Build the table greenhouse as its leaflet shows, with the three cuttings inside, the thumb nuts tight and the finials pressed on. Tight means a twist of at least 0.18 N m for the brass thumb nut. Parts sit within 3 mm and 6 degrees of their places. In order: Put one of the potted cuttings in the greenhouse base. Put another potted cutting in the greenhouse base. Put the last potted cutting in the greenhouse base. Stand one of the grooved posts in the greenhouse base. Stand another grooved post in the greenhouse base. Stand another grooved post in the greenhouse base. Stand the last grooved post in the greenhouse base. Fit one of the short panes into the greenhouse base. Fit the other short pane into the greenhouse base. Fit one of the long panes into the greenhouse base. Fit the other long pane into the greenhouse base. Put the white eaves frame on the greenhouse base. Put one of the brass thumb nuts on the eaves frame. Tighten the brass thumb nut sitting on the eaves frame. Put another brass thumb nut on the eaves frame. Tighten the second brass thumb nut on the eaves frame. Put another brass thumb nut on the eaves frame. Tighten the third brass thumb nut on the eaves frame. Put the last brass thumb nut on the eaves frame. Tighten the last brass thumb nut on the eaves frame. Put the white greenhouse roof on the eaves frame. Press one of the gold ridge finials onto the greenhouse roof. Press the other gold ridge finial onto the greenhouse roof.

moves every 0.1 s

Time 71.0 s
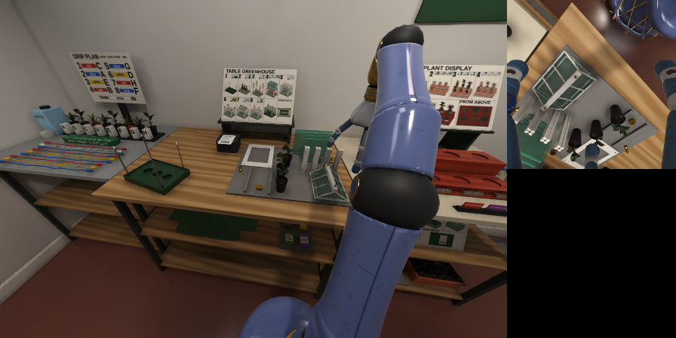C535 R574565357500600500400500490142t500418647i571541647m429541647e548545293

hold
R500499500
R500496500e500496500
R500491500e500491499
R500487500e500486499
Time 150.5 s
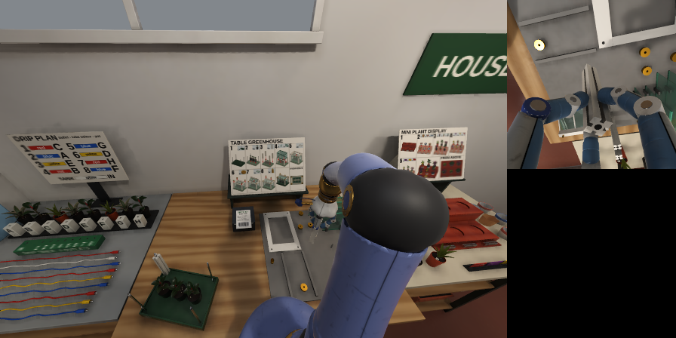C535 R560642352501600500554499584014t500488645i516508647m485507647e540541284

R446487487499470501500
R446487487499470501500
R446487487499470501500
R446487487499469501500
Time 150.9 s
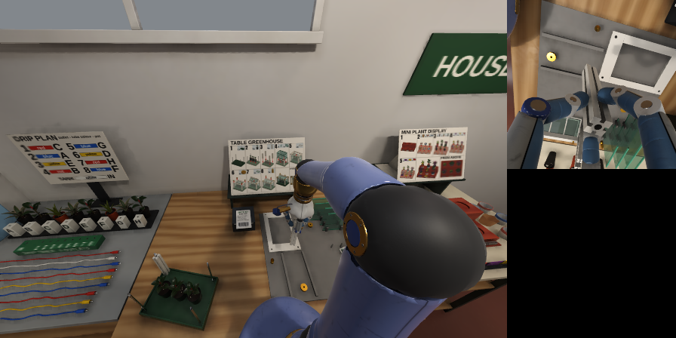C535 R539637347501600500518500598014t500488645i516508647m485507647e536538273

R446487487499469501500
R446488487500470501500
R446488487500470501500i480495490m520495490
R446487487499470501500
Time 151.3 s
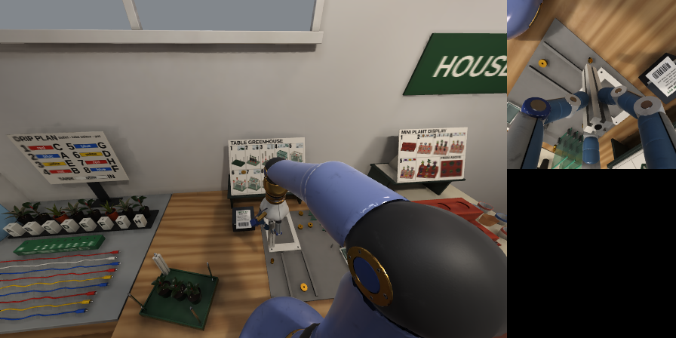C535 R514631340501600501468500595014t500488645i516508647m486508647e533538267

R446487487499470501500
R446487488499470501500
R446488487499470500500
R446488487500470501500t500507497
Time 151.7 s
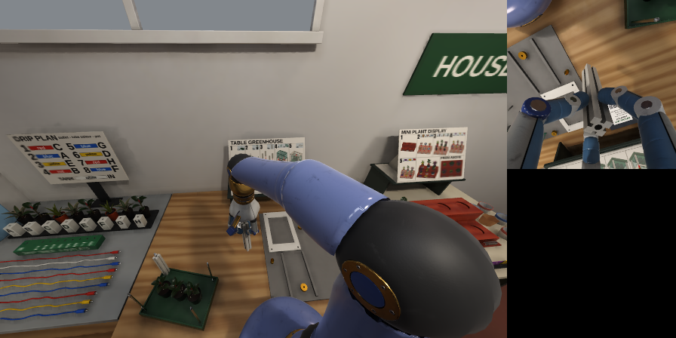C535 R491625334501600500430501572014t500489645i516508647m486508647e531538268

R446487487500470501500
R447487487500470501500
R447489487499471501500
R450493488499472501500
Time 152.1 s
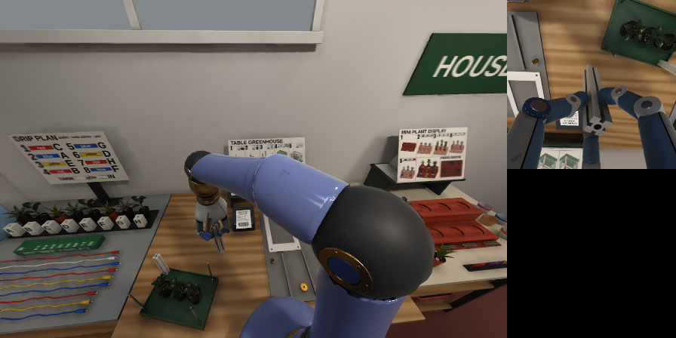C535 R468620329500600500406500535014t500488645i516508647m486508647e526539274

R457499489500475501500
R473509493500485501500
R489516497500494501500
R498513500
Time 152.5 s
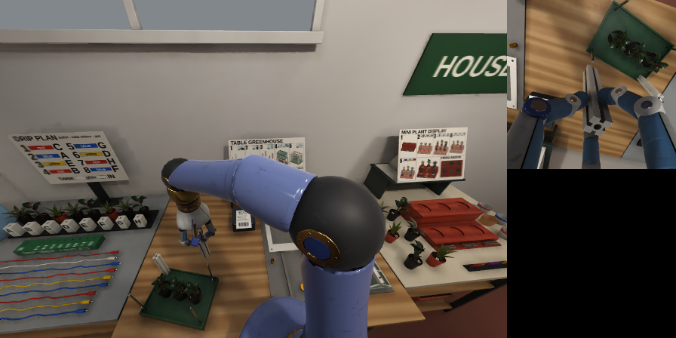C535 R458625326500600500401500516014t500488645i516508647m486508647e522541280

hold
R500500500t500506497i479495489
hold
R501501500
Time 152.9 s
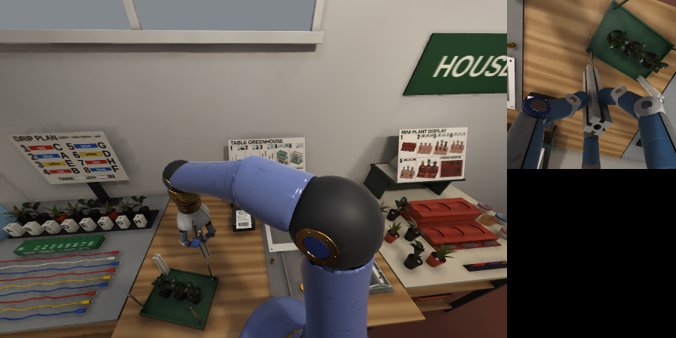C535 R458625326500600500401500516014t500488645i516508647m485508647e522541280

R502506497501501502500
R504510494501501504500m521496489
R505512492501501505500
R504511493501502505500
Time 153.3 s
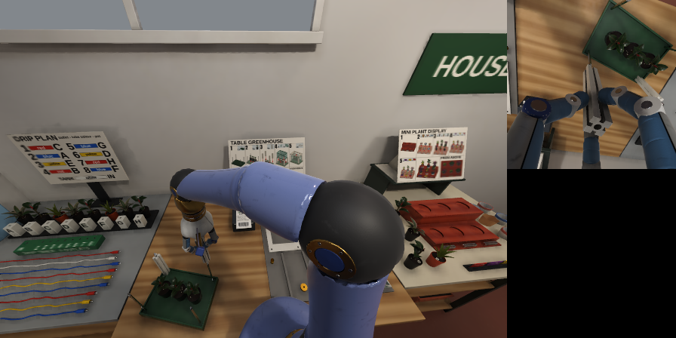C535 R459630324494600501402494518014t500488645i516508647m486508647e523540277

R503506496t500505497
hold
R500500500
hold
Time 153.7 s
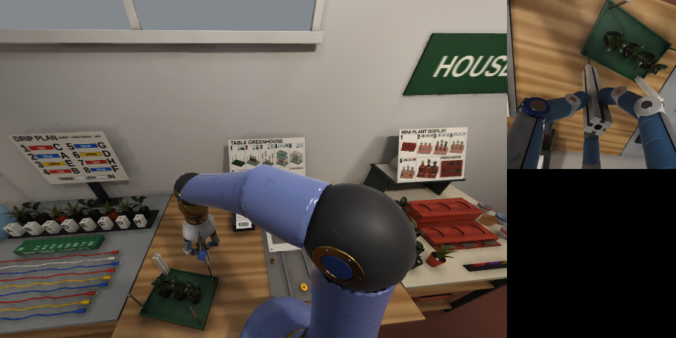C535 R460631323492600502402492519015t500488645i516508647m486508647e524539275

Rt500505498
R500501500
R499503501
R499504501
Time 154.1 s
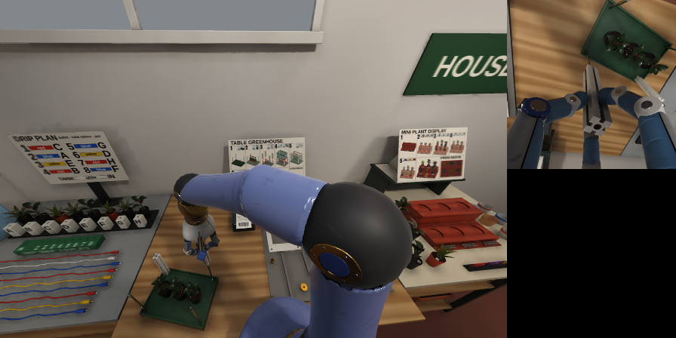C535 R459631323493600502402492519015t500488645i516508647m486508647e524539276

R500504500i478495489
R500504500
R500505500t500504498
R500505500
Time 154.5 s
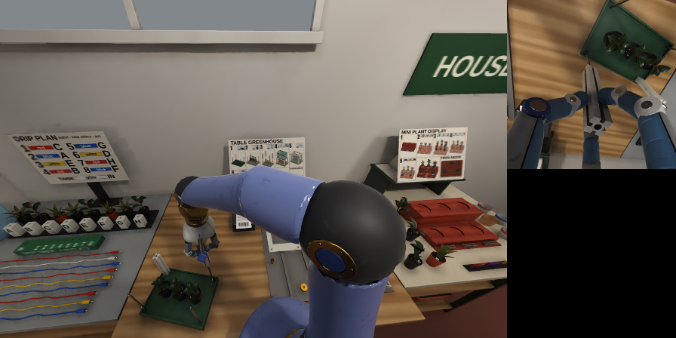C535 R459634323493600502402492519015t500488645i516508647m486508647e524540277

R500505500
R500504500
R500505500
R500505500i478496489
